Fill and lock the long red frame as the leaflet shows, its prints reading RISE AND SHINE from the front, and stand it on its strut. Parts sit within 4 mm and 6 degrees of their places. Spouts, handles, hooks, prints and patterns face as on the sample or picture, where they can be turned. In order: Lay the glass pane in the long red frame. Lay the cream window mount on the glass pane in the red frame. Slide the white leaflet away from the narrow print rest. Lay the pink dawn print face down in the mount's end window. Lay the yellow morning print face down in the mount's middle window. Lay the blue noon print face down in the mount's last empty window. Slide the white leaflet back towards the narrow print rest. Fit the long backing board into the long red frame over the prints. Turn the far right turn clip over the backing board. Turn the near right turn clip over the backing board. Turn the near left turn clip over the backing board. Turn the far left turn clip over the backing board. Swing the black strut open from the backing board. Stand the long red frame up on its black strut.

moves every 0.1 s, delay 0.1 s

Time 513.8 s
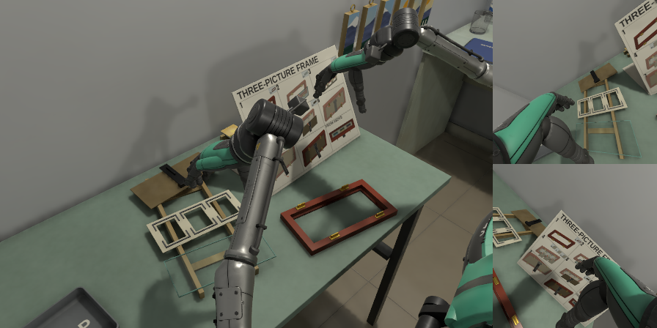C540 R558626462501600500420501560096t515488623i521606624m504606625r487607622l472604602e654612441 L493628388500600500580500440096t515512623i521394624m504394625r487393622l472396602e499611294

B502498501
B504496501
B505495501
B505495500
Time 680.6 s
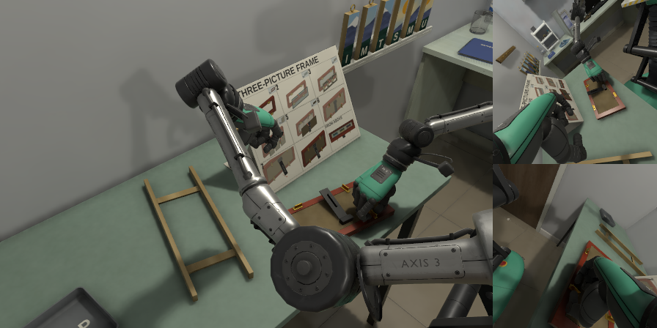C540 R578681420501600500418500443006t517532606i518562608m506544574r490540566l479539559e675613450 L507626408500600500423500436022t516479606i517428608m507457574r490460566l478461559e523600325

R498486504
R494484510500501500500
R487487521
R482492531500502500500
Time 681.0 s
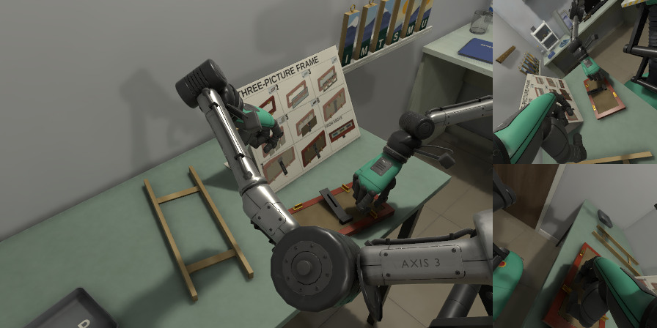C540 R576675423500600500417500444006t517532606i518562608m506544574r490540566l479539559e674611451 L507626408500600500423500436022t516479606i517428608m507457574r490460566l478461559e523600325

R478495536500502501500
R478498536500502501500
R483499529
R489499519501501500500
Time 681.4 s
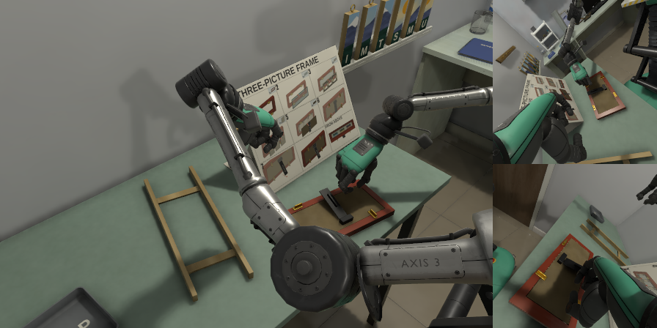C540 R567673438500600500416500446006t517532606i518562608m506544574r490540566l479539559e667612453 L507626408500600500423500436022t516479606i517428608m507457574r490460566l478461559e523600325

R494499510501501500500
hold
hold
hold
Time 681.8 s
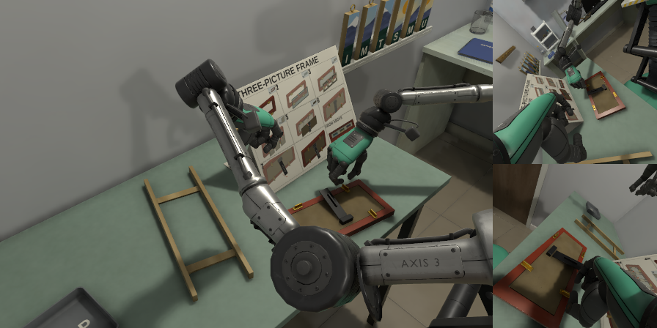C540 R564673442500600500415500447006t517532606i518562608m506544574r490540566l479539559e665612453 L507626408500600500423500436022t516479606i517428608m507457574r490460566l478461559e523600325

R501506500
R501512501
R501515501
R500514500
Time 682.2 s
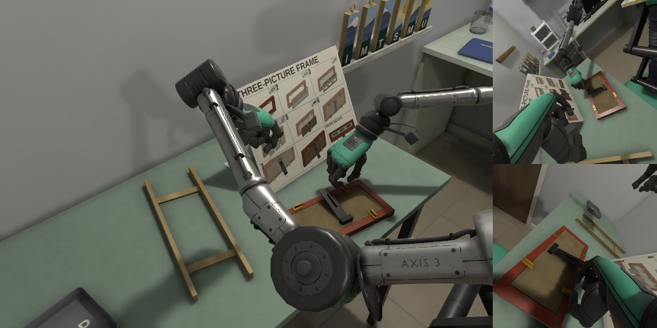C540 R565677442500600500415500447006t517532606i518562608m506544574r490540566l479539559e665613452 L507626408500600500423500436022t516479606i517428608m507457574r490460566l478461559e523600325

R500511499
R500507499
hold
R500501501
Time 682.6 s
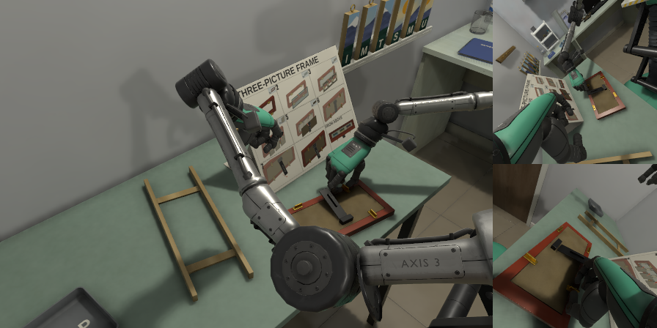C540 R565681442500600500415500447006t517532606i518562608m506544574r490540566l479539559e664614451 L507626408500600500423500436022t516479606i517428608m507457574r490460566l478461559e523600325

Rt500502501i500497500
Rt500504501i501495500
Rt500504500i501495500
Rt500499500i501495500
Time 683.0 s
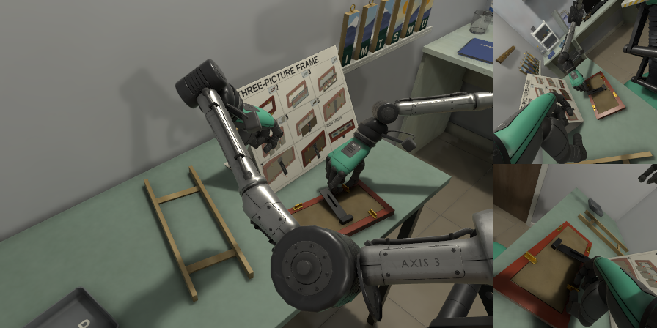C540 R565681442500600500415500447002t517534607i519558608m506544574r490540566l479539559e664614451 L507626408500600500423500436022t516479606i517428608m507457574r490460566l478461559e523600325

Ri500495500
Ri500495500
Rt500502499i500498499
Rt501509496i501494496m500500498r500500498l500500499
Rt502514493i503489492m500500497r500500497l500500497
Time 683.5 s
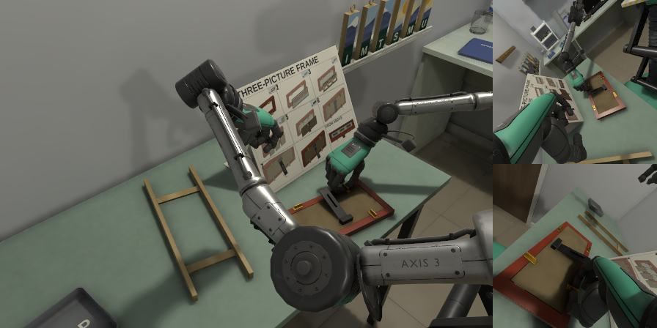C540 R564681442500600500415500447000t517533607i519554608m506544574r490540566l479539559e664614451 L507626408500600500423500436022t516479606i517428608m507457574r490460566l478461559e523600325

Rt503518489i504484488m500500497l501500497
R500500500500501500500m500500497r500500497
R500500499500504500500t503519489i504483488m500500497r500500497l501501498
R500500499500507500500m500500497l500500498
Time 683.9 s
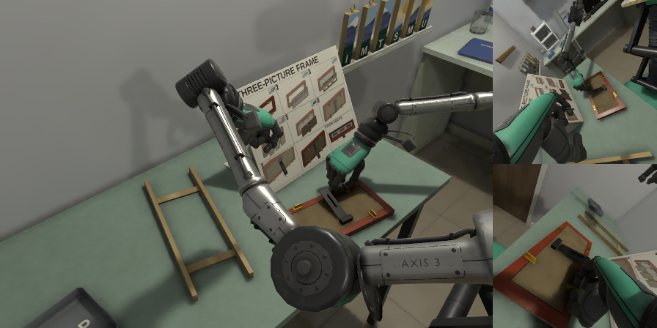C540 R565681442500600501414500448000t517534607i519554608m506544570r490540562l479539556e665614451 L507626408500600500423500436022t516479606i517428608m507457574r490460566l478461559e523600325

R500501500499510500500m500500497r500500497l500500498
R500502500499513500500m500500497l500500498e506499500
R500502500500512500500m500500497r500501497l500501498
R500502499500509500500t502515492i503487491
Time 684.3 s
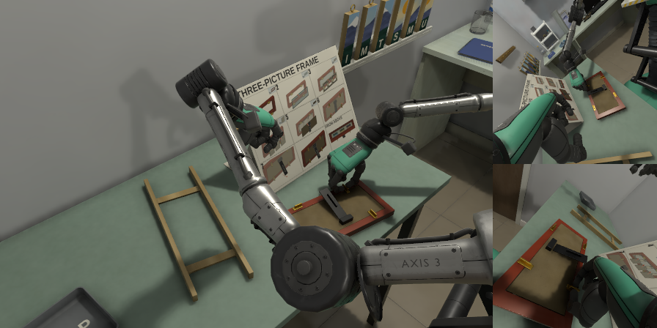C540 R564681442500600500407500462000t517534607i519554609m506544566r490540559l479539554e667614451 L507626407500600501423500436022t516479606i517428608m507457574r490460566l478461559e523600325

R500503499500505500500t501505498i501495498m500500501r500500501l500500501
Rt500499500i500501500
Rt500498500m500500502
Rt500497500i499503500
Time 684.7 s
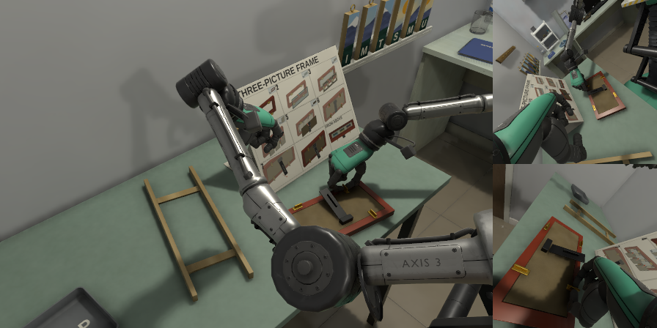C540 R564681442499600500405500468000t517534606i519554608m506544567r490540559l478540554e668614450 L507626408500600500423500436022t516479606i517428608m507457574r490460566l478461559e523600325

Rt500497500
R500501500t500495501i499508501m500500501r500500501l500499501
Ri499510501m500500502r500500503l501499502
Rt501497500i499509500m500501503r500501503l501499503
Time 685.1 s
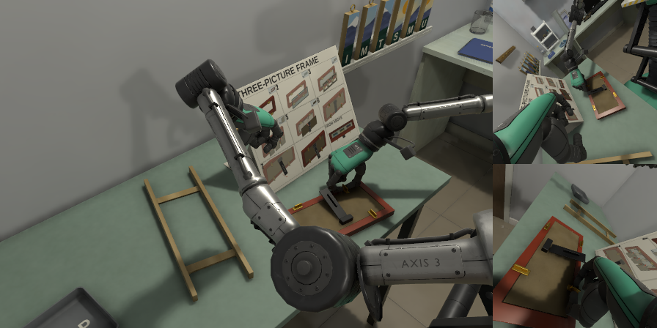C540 R564681442499600500405500468007t517530607i518558608m506544568r490540560l478539555e668614450 L507626407500600500423500436022t516479606i517428608m507457574r490460566l478461559e523600325

Rt501498500i499506500m500500505r500501503
Rt501501500i500502500m500500505r500500504l500500503
Rt500502500i500498500
Rt500507498i501493498m500500499r499500500l500501500
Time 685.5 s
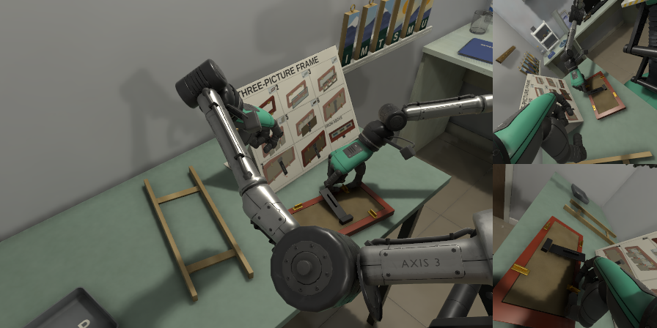C540 R564681442500600500405500468011t518529606i518565607m506544573r491540565l479538558e668614450 L507626408500600500423500436022t516479606i517428608m507457574r490460566l478461559e523600325

Rt501511495i502488495m500500497r500500497l501501498
Rt501511495i502489495m500500497r500500497
Rt501507498i501494498m500500497r500500497l501500497
Rt500497501i499506503m500500502r500500502l500500502
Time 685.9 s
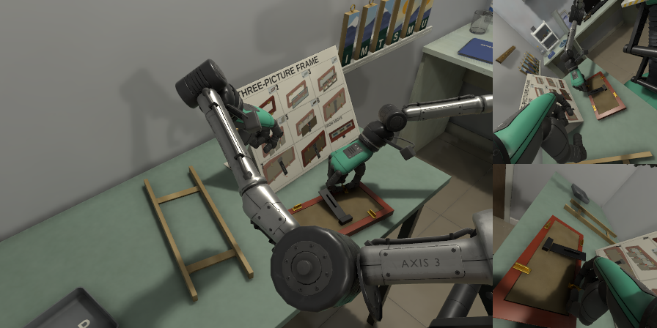C540 R564682442500600500405500468001t518535604i519557605m507544571r490540563l479539557e668614450 L507626408500600500423500436022t516479606i517428608m507457574r490460566l478461559e523600325

R501498499500496499500t500495503i499507504m500500502r500500502
R501498499500492499500t500499501i500501502m500500504r500500503
R500498500500494500500t501508497i502490496m499500500r500501500l500500499
Rt501516492i503483491m500500497r500500497l500500497
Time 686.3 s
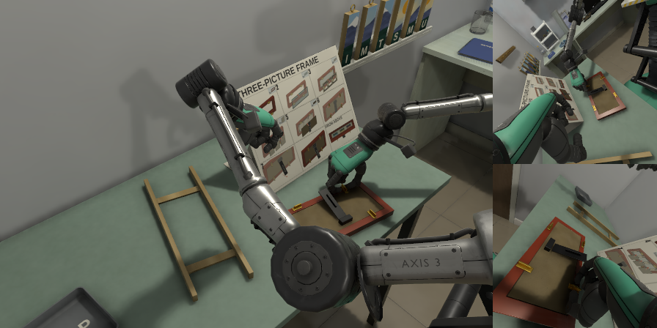C540 R565681442500600500408500462004t518533606i518560608m507544573r490540565l479539559e667614451 L507626408500600500423500436022t516479606i517428608m507457574r490460566l478461559e523600325

Rt502516491i503485490
Rt501512494i502490494m500500497r500500497l501500498
Rt501507497i501494497m500500497r500500497l501501498
Rt501503499i501496499m500500497l501501498
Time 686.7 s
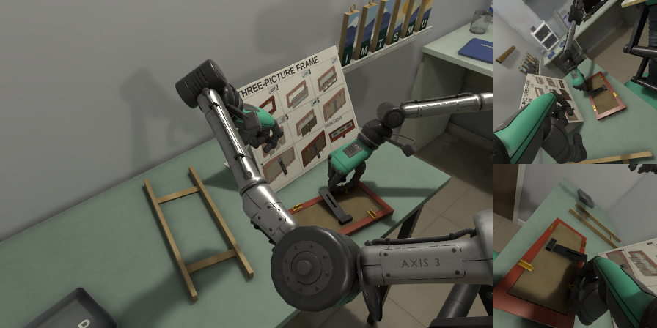C540 R565681442500600500408500461000t518539604i519554606m506544569r491540561l479539555e667614451 L507626407500600500423500436022t516479606i517428608m507457574r490460566l478461559e523600325

R500500501500497500500i501496498m500500497r500500497l500500498
R500501501500494500500t500505498i501494498m500500497l500500498
R501502500500491500500t500506497i501493497m500500497r499501498l500500498
R501502500500489500500t500508496i501492496r499501498l500501498
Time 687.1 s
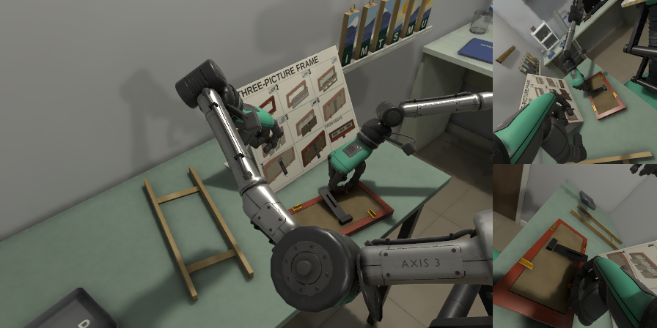C540 R565681442500600500410500455000t518539605i519554606m506544565r491540558l479540553e665614451 L507626407500600500423500436022t516479606i517428608m507457574r490460566l478461559e523600325

R501502500500490499500t501510495i502490495m500501498
R501503500500493499500t501508496i502492496m500501499r500501499
R501503500500496500500t500503499i501497499m500500501r500500501l500500501
Rt500499500i500501500l500499501
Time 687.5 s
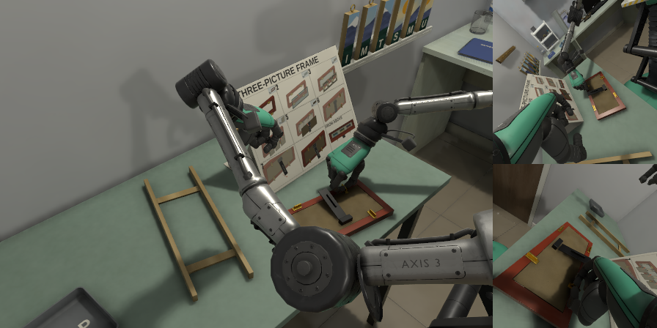C540 R565681442500600500417500445000t519539605i520554607m506545563r490541557l479541551e663614451 L507626407500600501423500436022t516479606i517428608m507457574r490460566l478461559e523600325

Rt500498500i499502500
Rt500497500i500503500
Rt500497500i499503500
Rt500495502i499505501
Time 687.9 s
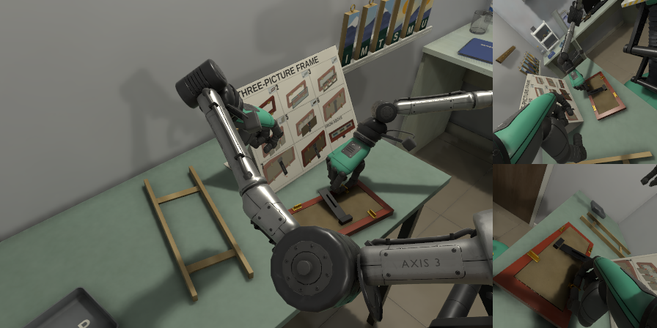C540 R565681442500600500417500444000t519537604i520556605m506544564r490541558l478540552e663614451 L507626408500600500423500436022t516479606i517428608m507457574r490460566l478461559e523600325

Rt500495502i499505501
Rt500495502
Rt500497501m500500501r500500501l501500501
Rt499500500m500499504r500500502l501500502
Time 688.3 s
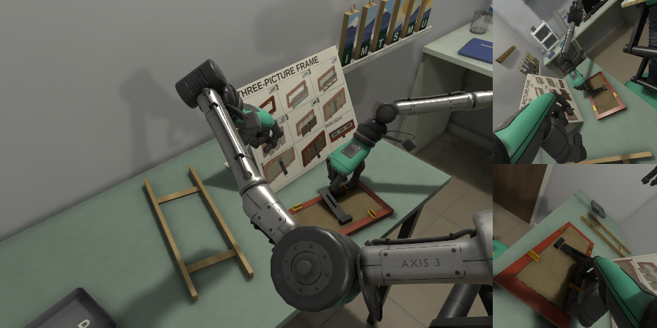C540 R565682442500600500417500444005t518532606i519560606m506544565r490541558l478540553e663614451 L507626408500600500423500436022t516479606i517428608m507457574r490460566l478461559e523600325

Rm500499503
Rr500500502
hold
hold
R500495500
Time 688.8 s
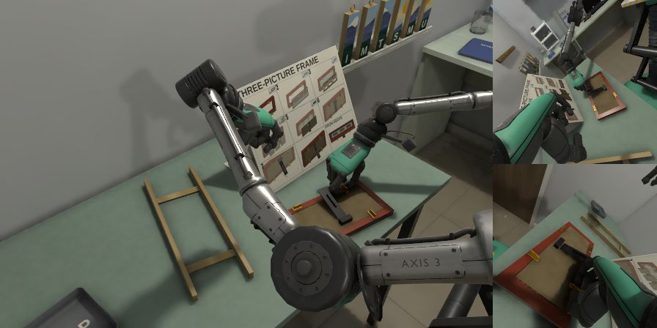C540 R565682442500600500417500444004t518533605i519560606m506543568r490541561l479540554e663614451 L507626408500600500423500436022t516479606i517428608m507457574r490460566l478461559e523600325

R500488500
R500480500500501500500i499501501m500500503r500500502l500500502
R500476498500502500500t500500501m500500505r500499503l500500503
R498478494500507500500m500500505r500499503
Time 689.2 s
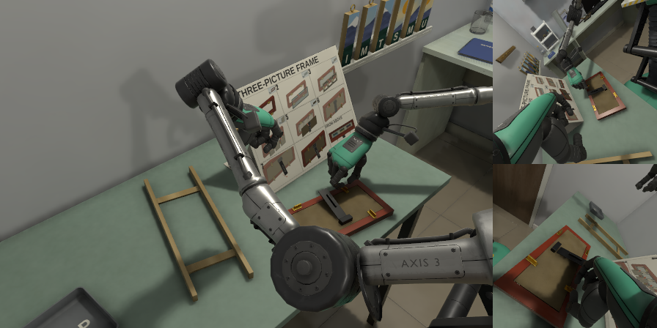C540 R565674442500600500416500445004t518533606i518561607m506543570r490540562l479540556e665611453 L507626408500600500423500436022t516479606i517428608m507457574r490460566l478461559e523600325

R496484489500513500500m500500502r500500502l500500502
R495493483500519499500m500501502r500500502l500500502
R494499479500524499500r500500502
R492501477499526500500
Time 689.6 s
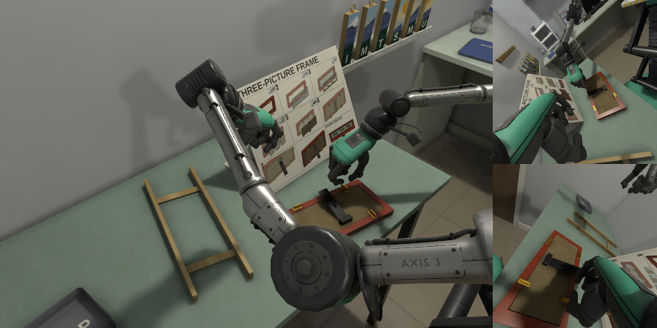C540 R563670435501600501405501470005t518533607i518562607m506544573r490540565l478540559e667612452 L507626408500600500423500436022t516479606i517428608m507457574r490460566l478461559e523600325

R492501477499527501500l500499501
R492501477500528500500
R492501477500528500500t500499500
R492501477500527500500l501500500
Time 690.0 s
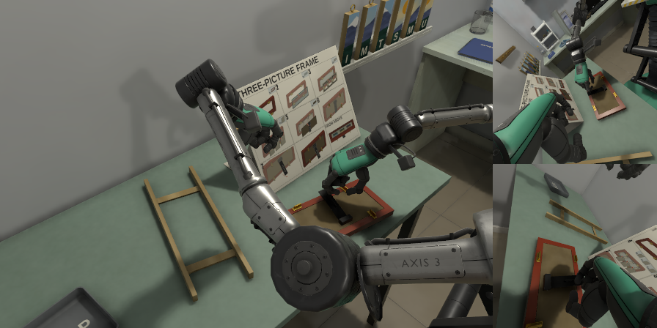C540 R559671425500600499401500511005t518533606i518562607m506544574r490540566l478539560e665622444 L507626408500600500423500436022t516479606i517428608m507457574r490460566l478461559e523600325

R492501477500527500500
R492501477500528500500
R492501477501528499500e478520469
R492502477501527499500
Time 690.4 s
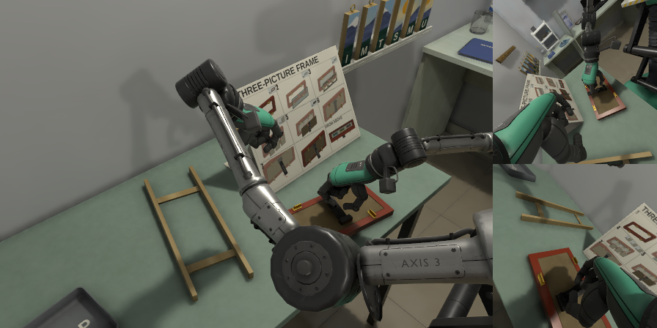C540 R556671415500600499413500550006t518532606i518562607m506544574r490540566l479539560e657632430 L507626408500600500423500436022t516479606i517428608m507457574r490460566l478461559e523600325

R492502477500527499500
R493502477500526500500
R493501479501524500500
R495501484501519499500
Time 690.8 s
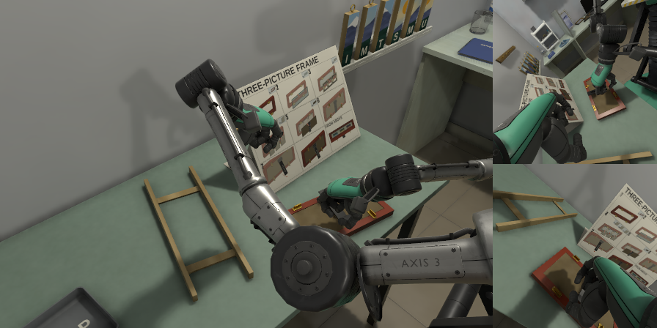C540 R552672406499600500439500579006t518532606i518562607m506544574r490540566l479539560e647637415 L507626408500600500423500436022t516479606i517428608m507457574r490460566l478461559e523600325

R497500489500513499500
R498500495500506500500
R499500498500502500500
hold
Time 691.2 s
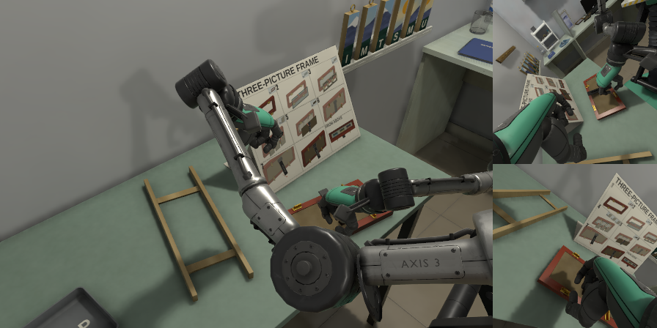C540 R551672403500600500450500586006t518532606i518562607m506544574r490540566l479539560e643638410 L507626408500600500423500436022t516479606i517428608m507457574r490460566l478461559e523600325

hold
R500506501
R500513501
R500516501
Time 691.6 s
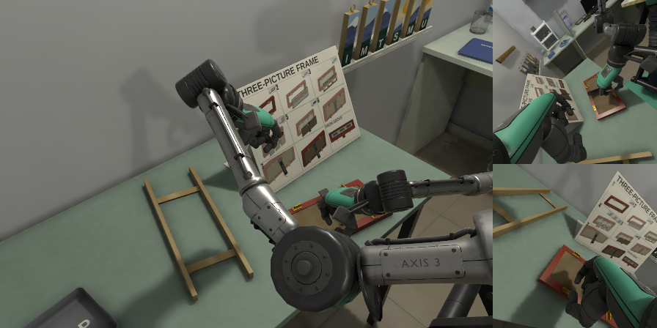C540 R551675403500600500450500586006t518532606i518562607m506544574r490540566l479539560e643638410 L507626408500600500423500436022t516479606i517428608m507457574r490460566l478461559e523600325

R499515501
R499512501e500500503
R500508500t500503500i500498500
Rt500505500i501495500
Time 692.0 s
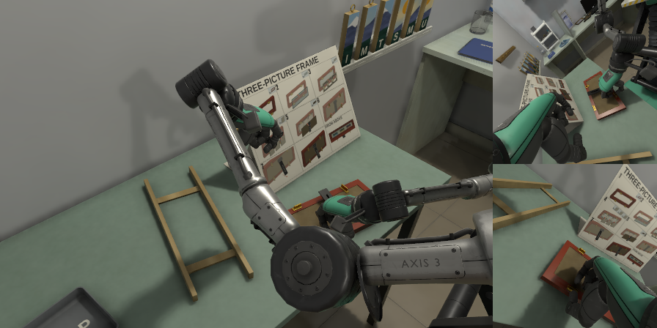C540 R551680403500600500450500586005t518532606i518561608m506544574r490540566l479539560e644638410 L507626408500600500423500436022t516479606i517428608m507457574r490460566l478461559e523600325

hold
Ri501495500
R500500500t500497500i500495500
Ri500495500
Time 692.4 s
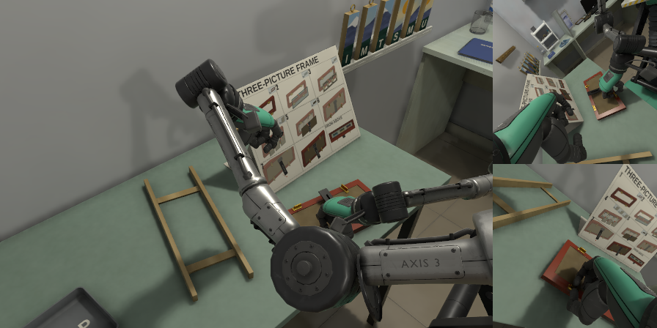C540 R551680403500600500450500586000t518536607i519555608m506544574r490540566l479539560e644638410 L507626407500600501423500436022t516479606i517428608m507457574r490460566l478461559e523600325

Rt500498500i499500500
Rt501506497i501496497m500500499r500500499l500500499
Rt501513494i502491494m500500497r500500497l500500497
Rt502518490i503485490
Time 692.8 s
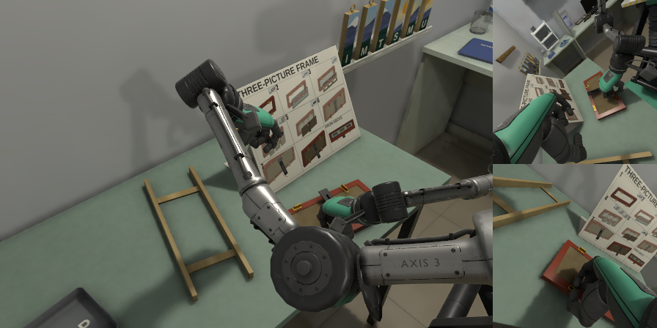C540 R551680403500600500450500586000t518537605i519552606m507544572r490540565l479539558e644638410 L507626408500600500423500436022t516479606i517428608m507457574r490460566l478461559e523600325

R500500500500499500500m500500497r500500497l501500497
R500500500500494500500t502516490i503485490m500500497r500500497l501501498
R499501500500488500500m500500497r500500497l501501498
R499502501500480500500m500500497r500500497l500500498
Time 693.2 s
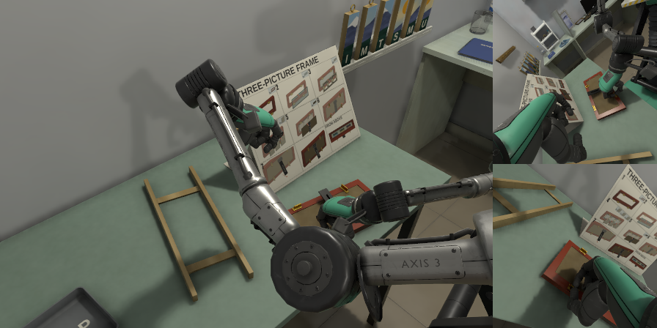C540 R551680403500600500442500581000t518537606i519552607m507544569r490540561l479540555e645638412 L507626408500600500423500436022t516479606i517428608m507457574r490460566l478461559e523600325

R498503501500474500500m500500497r500500497l500500498
R498503501500470500500
R498502501500468500500m500500497r500501498l500501498e511489531
R498502501500467500500
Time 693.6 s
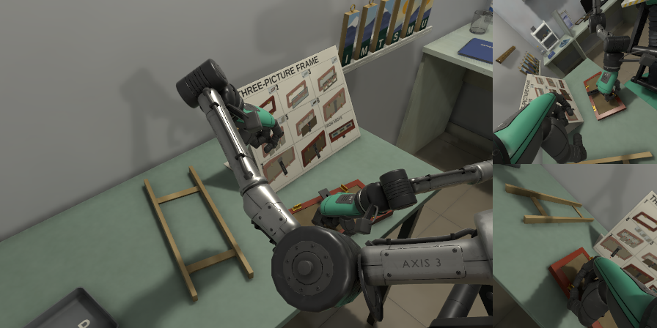C540 R550680404500600500413500550000t518537606i519552607m507544565r491540558l479540553e650635424 L507626408500600501423500436022t516479606i517428608m507457574r490460566l478461559e523600325

R498502500500467500500
R498502500500467500500m500501498r499501499l500501499 L500500500
R499502499500467500500
R499502499500467500500
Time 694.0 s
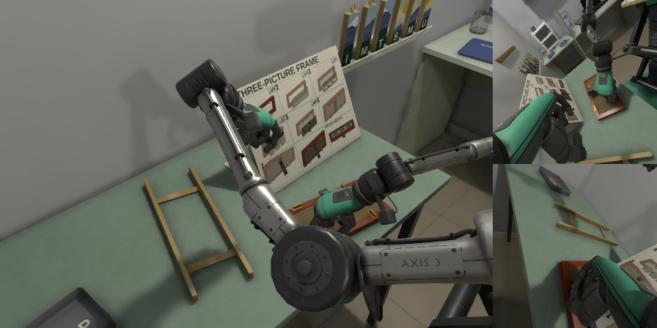C540 R549681404500600500400500503000t518537606i519552607m507545563r490541557l478541551e651628436 L507626408500600500423500436022t516479606i517428608m507457574r490460566l478461559e523600325

R499502499500468500500r500502499
R499502499500469500500e487479522
R499502499500470500500
R499502500500476500500
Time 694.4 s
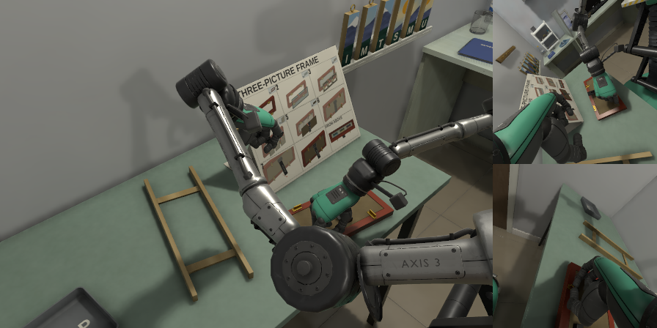C540 R548681403500600500410500457000t518537606i519552607m507545562r490543556l478542551e646619445 L507626408500600500423500436022t516479606i517428608m507457574r490460566l478461559e523600325

R500502500500484500500t501513493i502488493
R500502501500492500500t500504498i501496498
Rt500499500i500501500
Rt500498500
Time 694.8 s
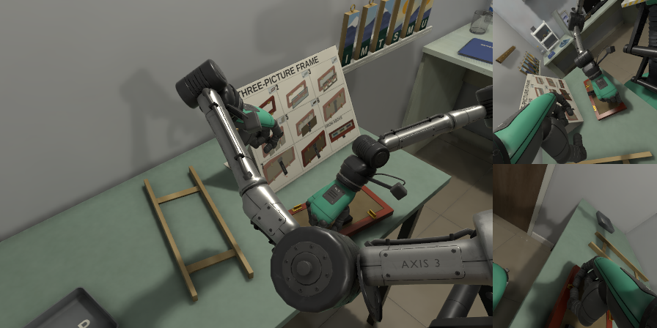C540 R548681403500600500417500445000t518537606i520552607m507545562r490543556l478542551e643617446 L507626407500600501423500436022t516479606i517428608m507457574r490460566l478461559e523600325

Rt500497500i500502500
Rt500497501i500502500
Rt500494500i499507500m500499502r500499501l500499501
Rt499493501i498509501m500499506r500499502l500498504
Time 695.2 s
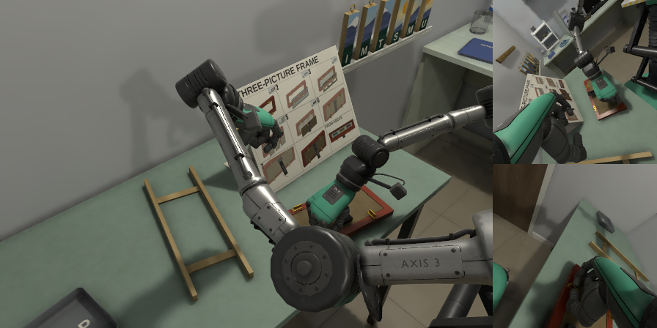C540 R548681403500600500417500445001t518534606i520555607m507545563r490543556l478541551e643617446 L507626408500600500423500436022t516479606i517428608m507457574r490460566l478461559e523600325

Rt499495501i498509501r500498506l500499503
Rt499500501i499504501m500500506r500499504l501499505
R500499499t500503500i500500501m500500506r500498504l501499504
Ri500498500r500498503l501499504
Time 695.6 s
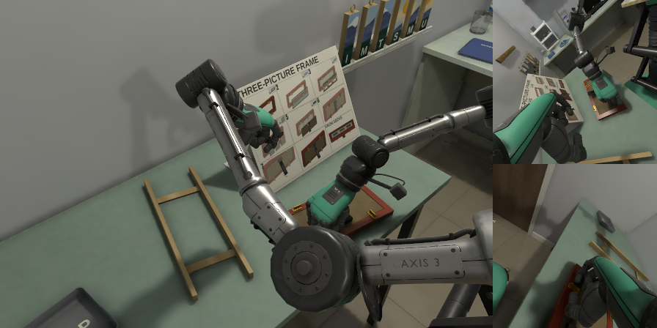C540 R548681403500600500417500445008t517531607i518563608m507544571r490540562l479539557e644617446 L507626408500600500423500436022t516479606i517428608m507457574r490460566l478461559e523600325

Rm499500503r500499503l500500502
Rl500500502
Rm500500501
R500499500r500501501
R500494500r500501501
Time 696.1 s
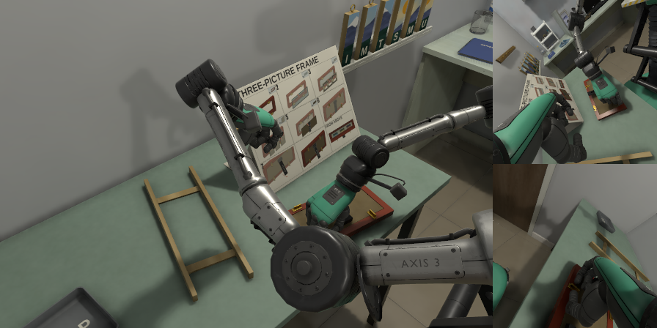C540 R548681403500600500417500445005t518532606i518562608m506544574r490540565l479539560e643617446 L507626408500600500423500436022t516479606i517428608m507457574r490460566l478461559e523600325

R500487500r500501501
R500479501500501500500
R500475502500503500500
R497479505500510500500
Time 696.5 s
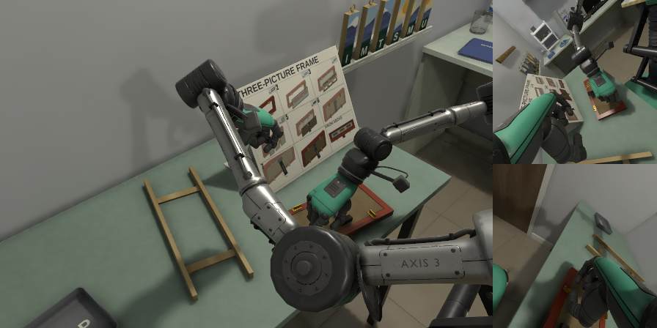C540 R548673403500600500416500446005t518532606i518562608m507544574r490540566l479539560e644615448 L507626408500600500423500436022t516479606i517428608m507457574r490460566l478461559e523600325

R495487508500517500500
R493494511500523500500
R491499513500528500500
R491502514500530500500
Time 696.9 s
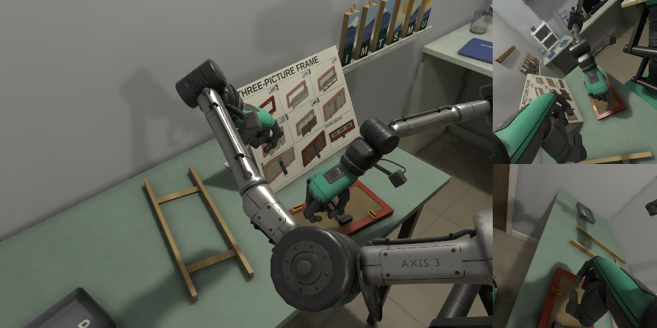C540 R545670408500600500403500477005t518532606i518562608m507544574r490540566l479539560e646618446 L507626408500600500423500436022t516479606i517428608m507457574r490460566l478461559e523600325

R491502514500530500500
R491502514500530500500
R491502514500530500500
R491502514500530500500e489509485
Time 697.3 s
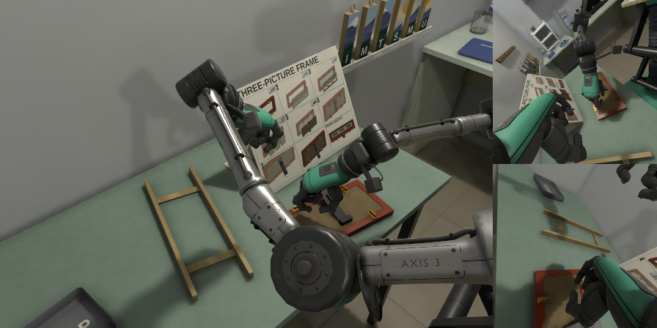C540 R541670414500600499402500522005t518532606i518562608m507544574r490540566l479539560e644624439 L507626408500600500423500436022t516479606i517428608m507457574r490460566l478461559e523600325

R491502514500530500500
R491502514501529499500
R491502513501529499500
R491502513500529500500
